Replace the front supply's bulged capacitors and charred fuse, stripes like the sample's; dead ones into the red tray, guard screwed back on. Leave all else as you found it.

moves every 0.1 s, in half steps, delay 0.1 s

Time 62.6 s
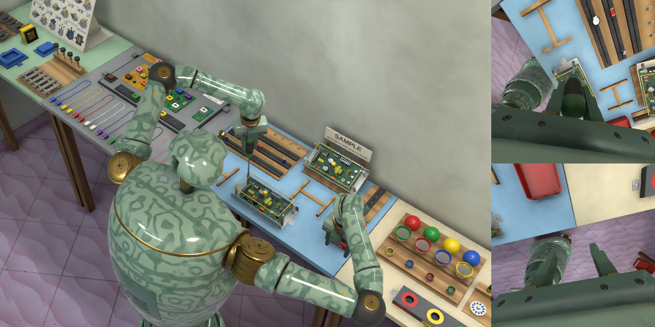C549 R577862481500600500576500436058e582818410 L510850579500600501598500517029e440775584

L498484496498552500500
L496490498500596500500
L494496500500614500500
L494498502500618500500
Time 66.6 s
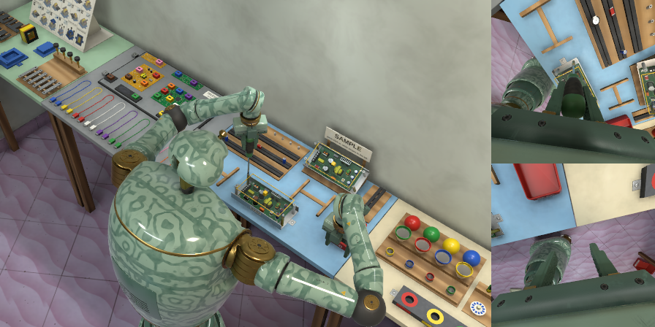C549 R577862481500600500576500436058e582818410 L510850579500600500599500517029e445827590

hold
hold
L500502500500450500500
L502502500500400500500
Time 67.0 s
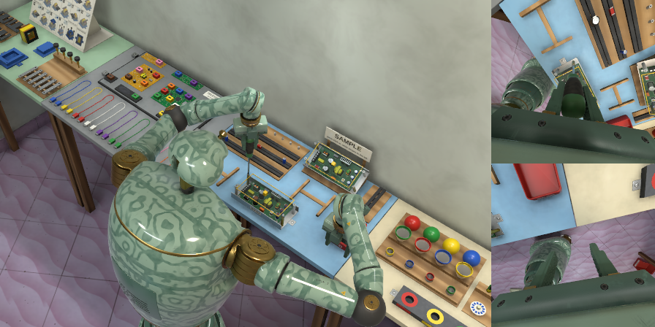C549 R577862481500600500576500436058e582818410 L510851579500600500599500517029e446827590

L502502502498386502500
L502502502498382502500
L500502502498382502500
L500502502498384502500
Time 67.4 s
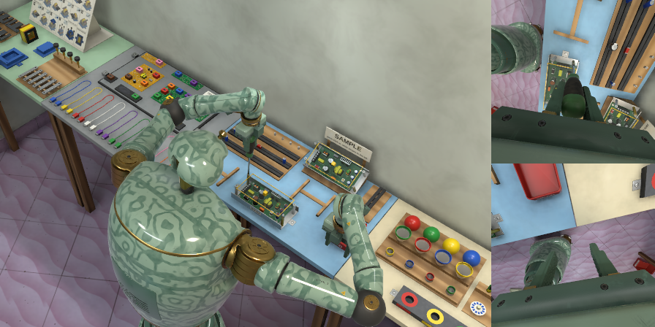C549 R577862481500600500576500436058e582818410 L510851580500600500555500584029e443819592

L498502504498384502500
L498502502498382502500
L496502502498382502500
L496502502498384502500e494474500
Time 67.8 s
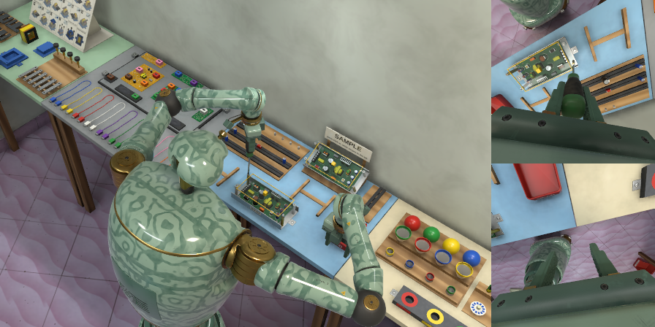C549 R577862481500600500576500436058e582818410 L511851581501600501469500595029e441810593

L496502500496384502500
L496502500496382502500
L494502498496382502500
L494502496498382502500
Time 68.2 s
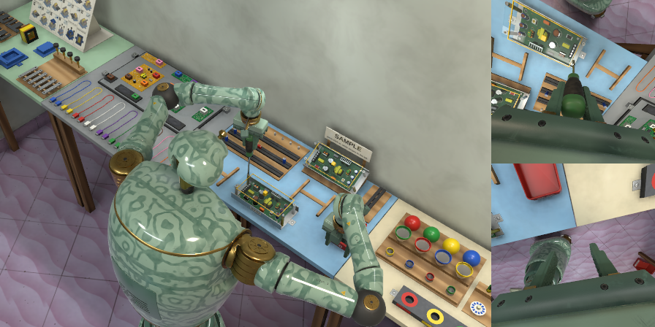C549 R577862481500600500576500436058e582818410 L510850581501600501406500535029e439803593

L496502496496384502500
L496502496496382500500
L496502496498382500500
L496502494498382500500
